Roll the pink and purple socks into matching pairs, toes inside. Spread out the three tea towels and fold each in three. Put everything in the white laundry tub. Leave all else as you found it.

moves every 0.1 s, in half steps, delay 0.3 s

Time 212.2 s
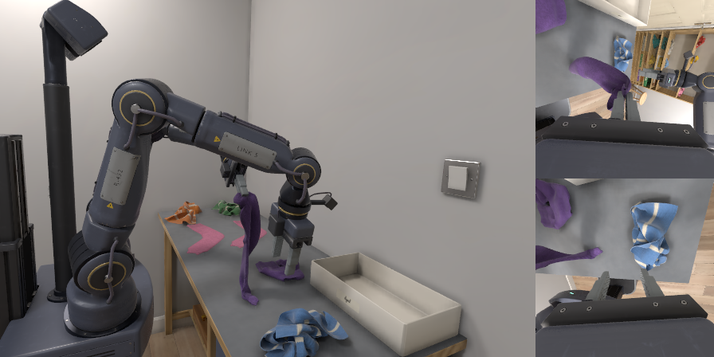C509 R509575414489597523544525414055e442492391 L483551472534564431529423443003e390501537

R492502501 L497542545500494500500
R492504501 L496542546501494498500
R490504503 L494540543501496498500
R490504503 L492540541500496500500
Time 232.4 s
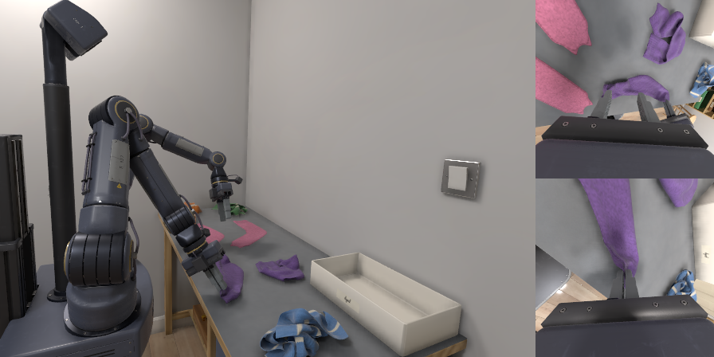C509 R469615454553585495585447492003e403496443 L461585533522591464547457423046e376502543

hold
hold
hold
R511492495500500500540
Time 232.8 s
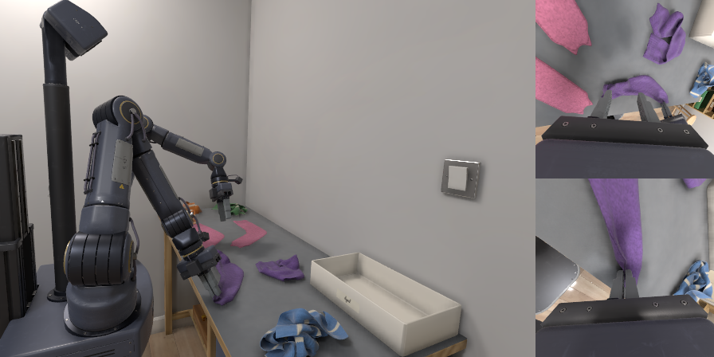C509 R466617452549587493586450487003e404496444 L461585533522591464547457423046e376502543

R522486494500500500540
R522486494500500500540
R515490496500500500540
R507494497500500500527
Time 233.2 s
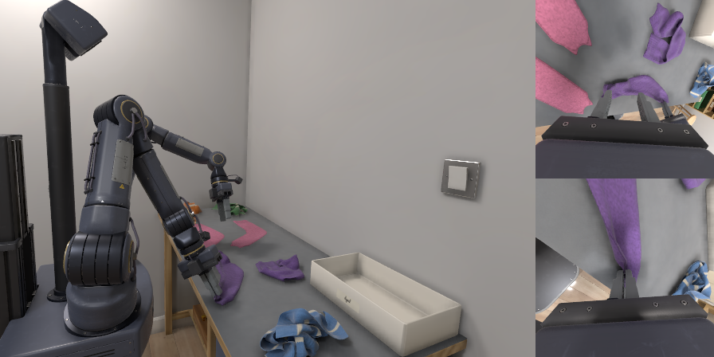C509 R469615452549587493586450487003e407495442 L461585533522591464547457423046e376502543

hold
hold
hold
hold
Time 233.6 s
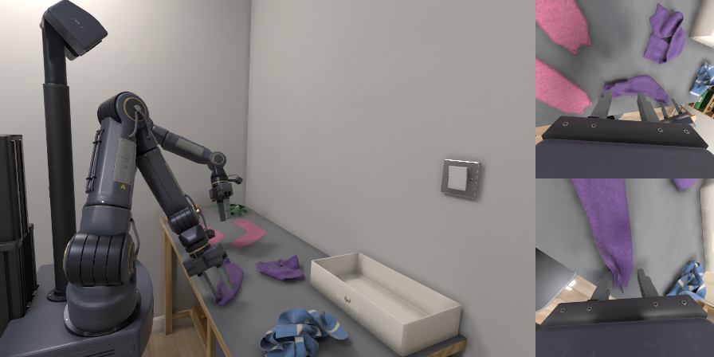C509 R471614452549587492586450488044e409494440 L461585533522591464547457423046e376502543

R495486494502504504500
R489472492503508510500
R488458489504512518500
R488446489506518522500
R494444488508524520500
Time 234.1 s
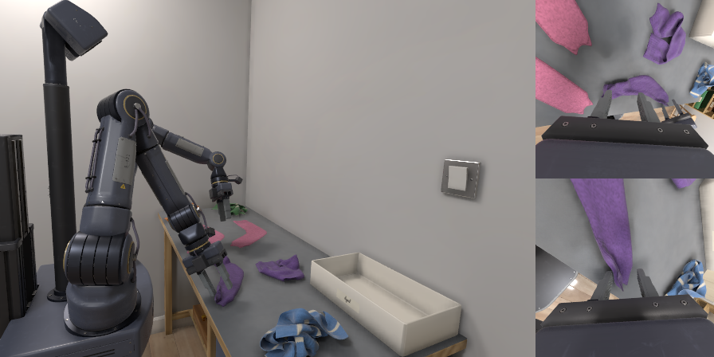C509 R470611451546588492587453484044e413491433 L461585533522590464547457423046e376502543

R502446494507528517500
R510450500508530516500
R518452503508532516500
R527454507508532516500
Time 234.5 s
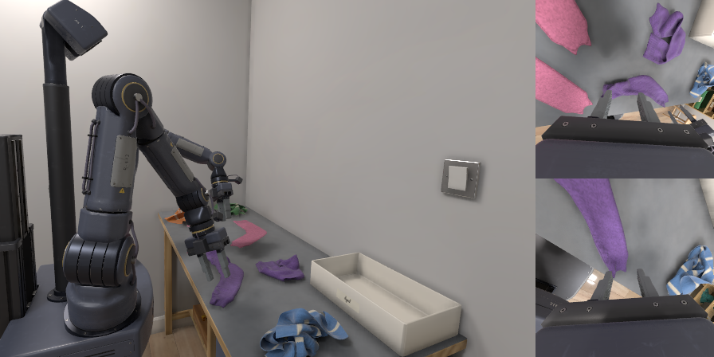C509 R469598449529595491588470464044e422486410 L461585533522591464547457423046e376502543

R535460510508530516500
R542464513508530516500
R544472517508528513500
R540480516506522509500
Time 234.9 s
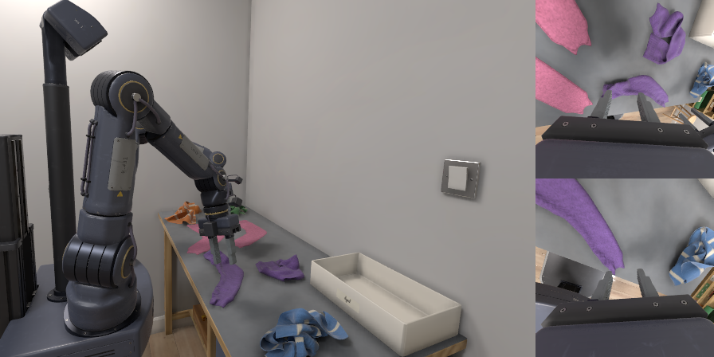C509 R474590451516598491581482445044e426486405 L461585533522591464547458423046e376502543

R529490511503512507500
R515494503502506504500
hold
hold
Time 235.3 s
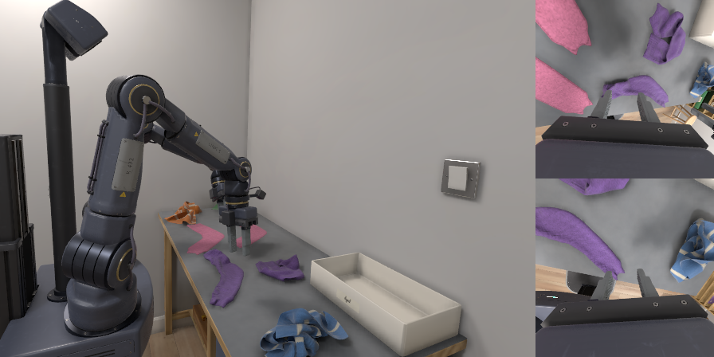C509 R483585454507600494573491432044e431488410 L461585533522591464547458423046e376502543

R498500499
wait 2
R502500504500496500500
R506500509500490500500
R508498516500482500500
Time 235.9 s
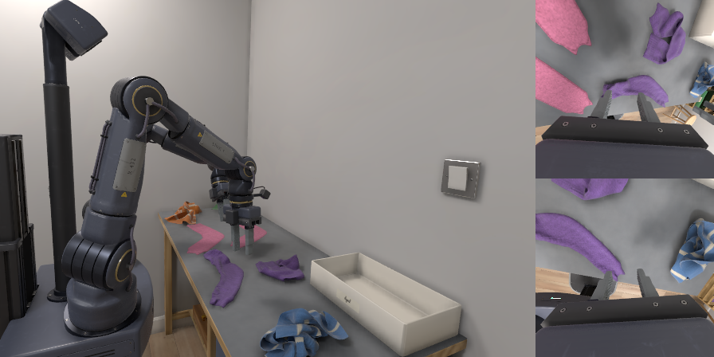C509 R484585455506600494572492431044e431488411 L461585533522591464547458423046e376502543

R511498523500476500500
R514498528500472500500
R518500530500470500500
R517500532501470498500
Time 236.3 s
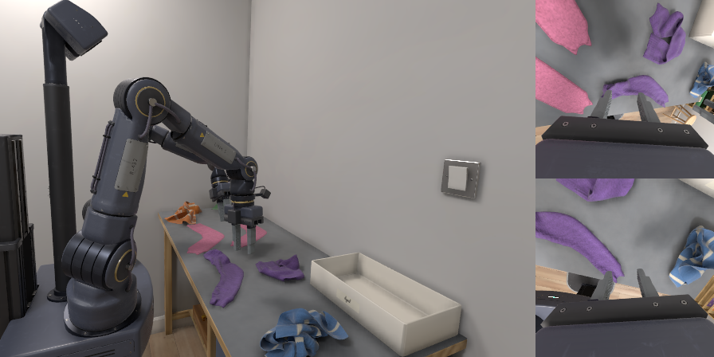C509 R485585457506600495578492439044e433488413 L461585533522591464547458423046e376502543

R517498532503468500500
R515498531502468501500
R516500529500470500500
R516500529500470500500
